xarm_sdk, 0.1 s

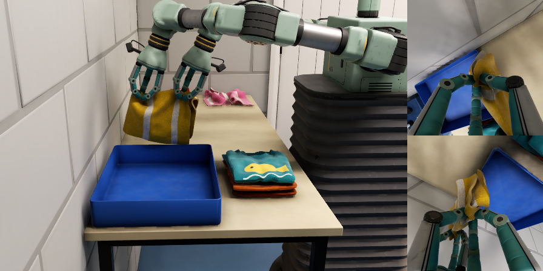R 596 106 231, 39 0 -92, 0 100 0, 10, tips 0 -22 144, 7 0 146, -9 0 147. L 719 106 232, 35 0 -94, 1 -100 0, 7, tips 0 18 143, 6 -3 143, -10 -3 145. Base. Camera 583 1317 506, -4 -95 -31, -100 4 1
right.set_servo_cartesian([595.7, 106.1, 231.3, 180.0, 23.2, -179.9])
right.set_gripper_position(58)
right.move_thumb(0.0, -22.1, 143.8)
right.move_index(7.0, 0.2, 145.6)
right.move_middle(-9.4, 0.5, 146.8)
left.set_servo_cartesian([719.2, 106.5, 232.3, 180.0, -20.5, 0.5])
left.set_gripper_position(43)
left.move_thumb(0.0, 18.0, 143.0)
left.move_index(6.3, -2.6, 143.4)
left.move_middle(-9.7, -2.6, 145.2)
base.move(0.0, 0.0, 0.0)

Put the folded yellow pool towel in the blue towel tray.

right.set_servo_cartesian([594.8, 103.6, 232.5, 179.7, 23.3, -180.2])
right.set_gripper_position(213)
right.move_thumb(0.0, 5.2, 128.3)
right.move_index(-31.4, -18.5, 106.6)
right.move_middle(31.0, -18.0, 105.2)
left.set_servo_cartesian([718.8, 103.9, 233.1, 180.3, -20.6, 0.4])
left.set_gripper_position(179)
left.move_thumb(0.0, -6.7, 128.1)
left.move_index(-25.2, 14.5, 111.7)
left.move_middle(28.3, 16.5, 109.0)
base.move(0.0, 20.9, -0.1)
